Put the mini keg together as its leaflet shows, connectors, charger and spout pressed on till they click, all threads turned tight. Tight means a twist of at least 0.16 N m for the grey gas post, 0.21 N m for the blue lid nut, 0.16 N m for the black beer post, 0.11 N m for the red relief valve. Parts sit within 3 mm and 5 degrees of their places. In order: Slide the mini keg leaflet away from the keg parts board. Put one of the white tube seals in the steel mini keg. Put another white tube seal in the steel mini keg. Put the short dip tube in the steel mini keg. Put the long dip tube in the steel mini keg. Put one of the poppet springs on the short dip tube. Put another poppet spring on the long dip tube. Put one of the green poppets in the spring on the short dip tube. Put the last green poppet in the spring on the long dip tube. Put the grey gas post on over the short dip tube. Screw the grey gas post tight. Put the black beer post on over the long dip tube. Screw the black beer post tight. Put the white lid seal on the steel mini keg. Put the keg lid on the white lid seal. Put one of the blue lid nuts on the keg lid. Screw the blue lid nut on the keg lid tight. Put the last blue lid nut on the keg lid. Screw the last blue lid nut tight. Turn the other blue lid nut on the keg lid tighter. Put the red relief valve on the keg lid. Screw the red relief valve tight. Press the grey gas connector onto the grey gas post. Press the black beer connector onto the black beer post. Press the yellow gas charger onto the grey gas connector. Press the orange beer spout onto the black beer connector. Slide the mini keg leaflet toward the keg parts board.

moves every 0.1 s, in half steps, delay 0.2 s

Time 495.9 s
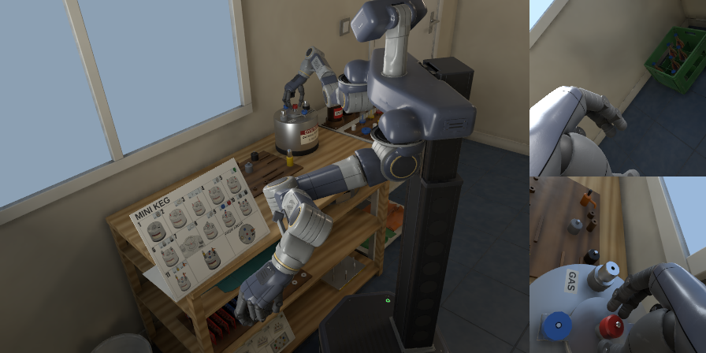C532 R519693714500600500407500464031t515524624i524569625m506570625r490540566l479539559e559661656 L486683403500600500593500537044t515483624i524424626m507423625r490460566l479460560e502660478

hold
R503498499
Rt500504500i500497500m500497500
R503498497500502500500t500505500i500495500m500495500
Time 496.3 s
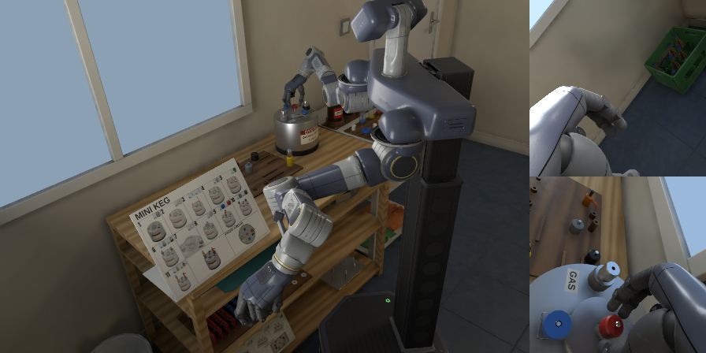C532 R519693714500600500407500464031t515524624i524569625m506570625r490540566l479539559e559660656 L486682403500600500593500538044t515483624i524424626m507423625r490460566l479460560e502660478

R501498498500504500500t500505500
R501498498500504500500t500505500i500495500m500495500
R501498498500504500500t499500500i500495500m500495500
R503498499500506500500i500495500m500495500
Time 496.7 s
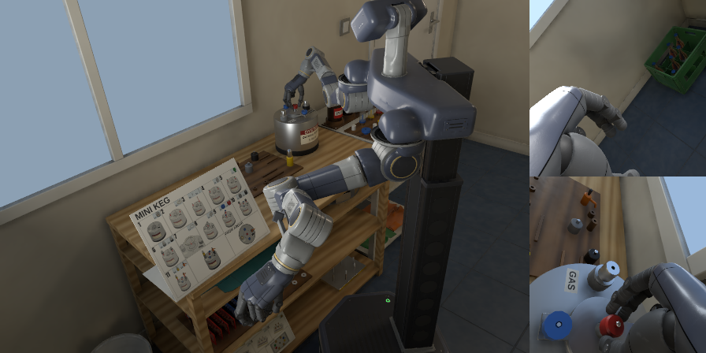C532 R519693714500600500406500466021t515528625i524564625m506564625r490540566l479539559e559661656 L486682403500600500593500538044t515483624i524424626m507423625r490460566l479460560e502660478

Rt500503499i500499499m500499499
R503498497500504500500t501511497i499497498m500498498r500500499l500500499
R503498497502510501500t502518495i499494498m500495497r500500497l500500497
R503498499502536501500t502519494i499492498m500493497
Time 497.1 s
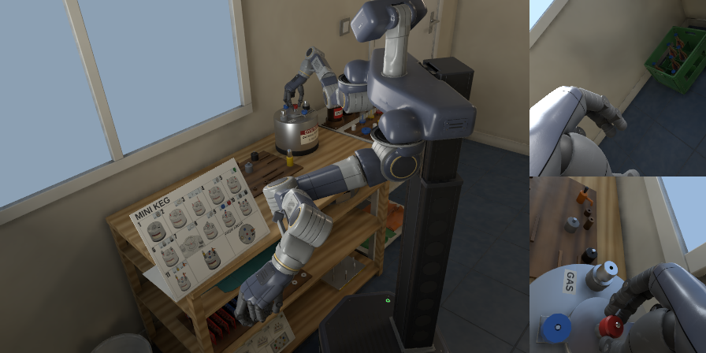C532 R519693714500600500405500469019t515529624i524562625m506563625r490540566l479539559e559663656 L486683403500600500593500538044t515483624i524424626m507423625r490460566l479460560e502660478

R501498498500566500500m500492497r500500497l501500497
R501498498500584500500t502516495r500500497l501501498e509580456
R501498498500596500500l501501498
R501498498500606500500r500500497l500500498
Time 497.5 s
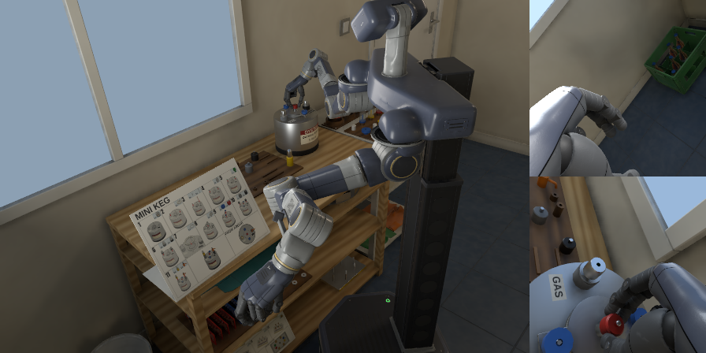C532 R519693714500600500401500512017t515531624i524562625m507562625r491540562l479540556e561676649 L486682403500600500593500538044t515483624i524424626m507423625r490460566l479460560e502660478

R501498498500610500500
R501498498500610500500t503517495i498492497r500500497l500500498
R501498498500610500500
R501498498500608500500
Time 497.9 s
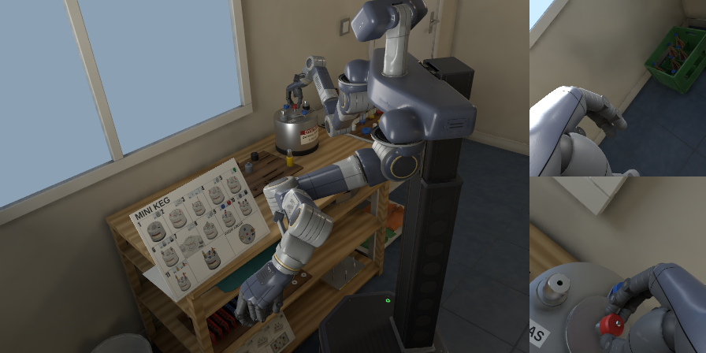C532 R519693714500600500440500580017t515530624i524562625m507562625r491540559l479540553e558689638 L486683403500600500593500538044t515483624i524424626m507423625r490460566l479460560e502660478

R503498499500608500500r499501499l500501499
R502498501501610498500e453480507
R502498501499610497500
R502496501498610499500r500502499l500501499
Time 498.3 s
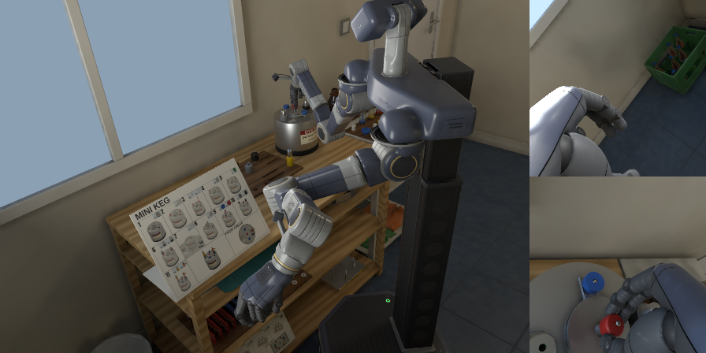C532 R519693714499600500528500596017t515530624i524562625m507562625r490540557l479541552e549689636 L486683403500600500593500537044t515483624i524424626m507423625r490460566l479460560e502660478

R502496501498612499500
R503496499499608497500
R503496499499596497500
R503496499498586499500
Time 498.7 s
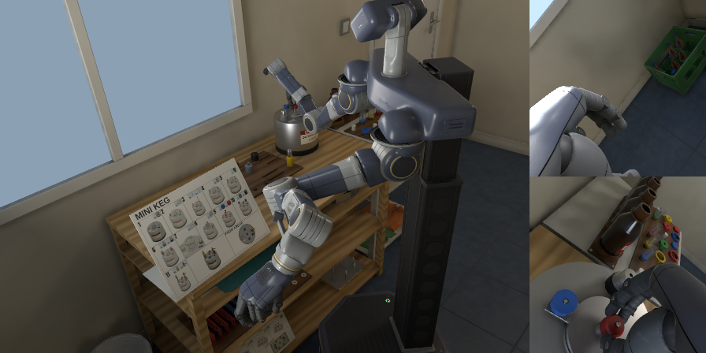C532 R519693714499600500589500546017t515530624i524562625m507562625r490542556l478542551e536676641 L486683403500600500593500538044t515483624i524424626m507423625r490460566l479460560e502660478

R503496497500560500500
R503496497500526500500
hold
hold
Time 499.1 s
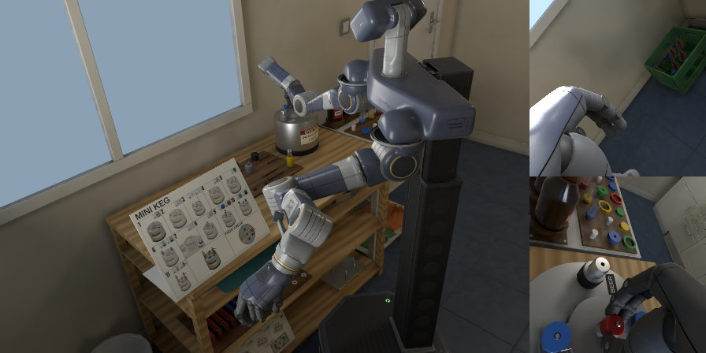C532 R519693714500600500599500512017t515530624i524562625m507562625r490542556l478542551e530663645 L486682403500600500593500538044t515483624i524424626m507423625r490460566l479460560e502660478

R503496497500498500500t502511497i499495499m499495498
R503496497500496500500t501503500i500499500m500499500
R503496497500492500500t500499500i500501500m500501500
R503498499500486500500t500498500i500502500m501503500
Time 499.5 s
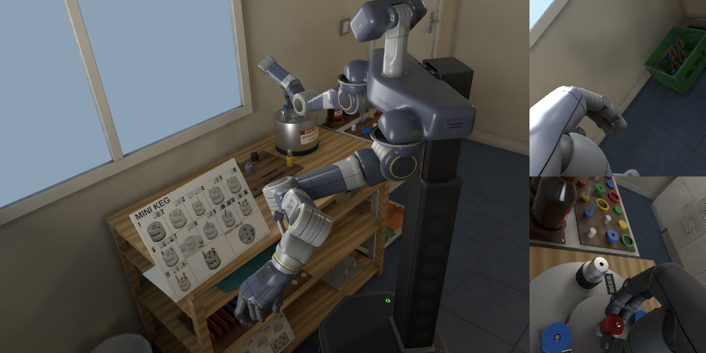C532 R519693714500600500599500514019t515529625i524562625m506562625r490542556l478542551e530663645 L486682403500600500593500538044t515483624i524424626m507423625r490460566l479460560e502660478

R503498499500456500500t500497500i500503500m500504500
R503498497500426500500t500496500i500505500m500506500r500500501l500500501e539578478
R502498496500406500500i500505500r500500503l501498503
R501498498500396500500r500499503l500498503
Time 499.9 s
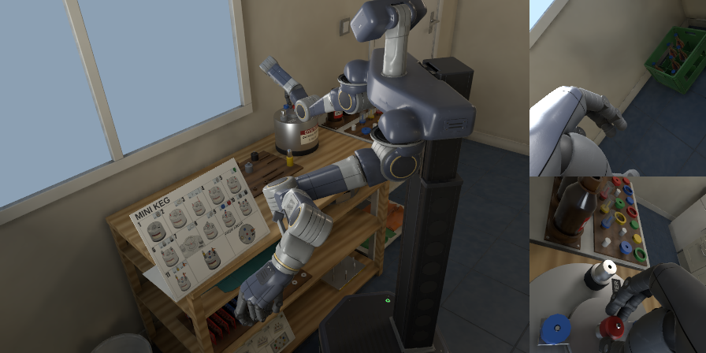C532 R519693714500600500585500552028t515525625i524567625m506568625r490542557l478542552e535673642 L486682403500600500593500537044t515483624i524424626m507423625r490460566l479461560e502660478

R502498496500392500500r500498507l500498505
R502498496500390500500i500501500
R503498499500390500500l500500503e557538486
R503498499502390501500r500500502
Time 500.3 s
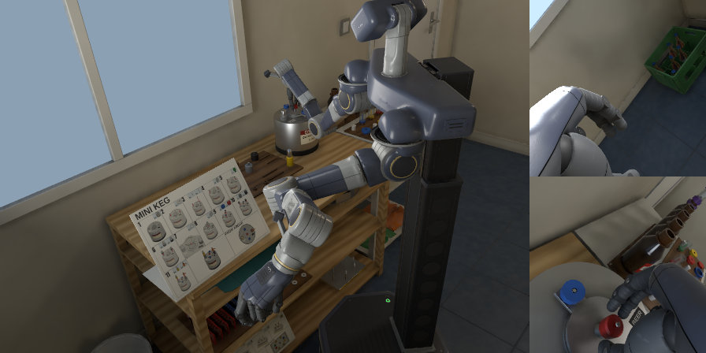C532 R519693714500600499530501595031t515524625i524569625m506570625r490540563l478539556e547688636 L486682403500600500593500538044t515483624i524424626m507423625r490460566l479460560e502660478

R503498499502390501500r500500502l501500502
R503498499499390502500
R503498499499390502500
R503498499499390502500l500500501
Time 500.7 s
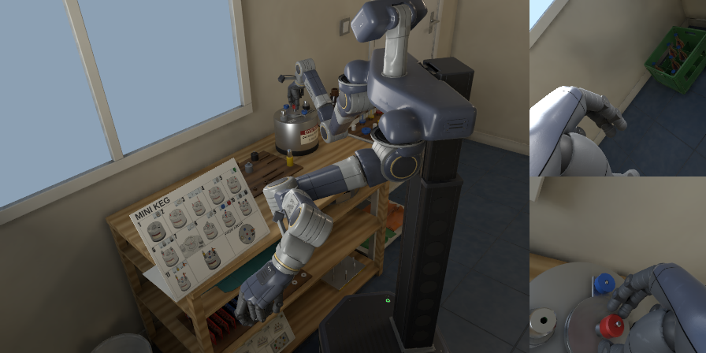C532 R519693714501600500441500581031t515524625i524570625m506570625r490540566l479539559e556690637 L486682403500600500593500538044t515483624i524424626m507423625r490460566l479460560e502660478

R502498501499390502500
R502498501499390502500
R503496499499396502500
R503496497499408502500
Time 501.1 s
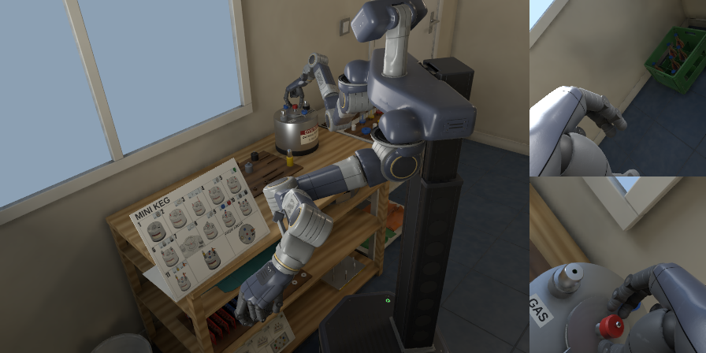C532 R519693714501600500402500521031t515524625i524570625m506570625r490540566l479539560e561679648 L486682403500600500593500538044t515483624i524424626m507423625r490460566l479460560e502660478

R503496497500420500500
R502496496500450500500
hold
hold
